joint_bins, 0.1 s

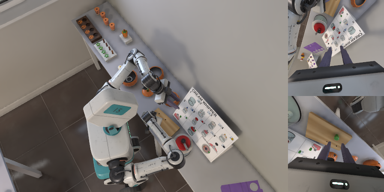R joints 100 5 -98 116 76 -68 65, 333 112 914, 23 29 -93, -78 63 1, 44. L joints 118 28 -67 103 95 -97 53, 449 45 1231, 52 -25 -82, 44 90 0, 36. Torso joints 335. Base. Camera 227 -503 2479, 4 46 -89, 97 -24 -8

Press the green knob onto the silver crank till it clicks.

127 128 127 128 126 129 129 88 128 128 128 128 128 128 128 72 128 128 128 128
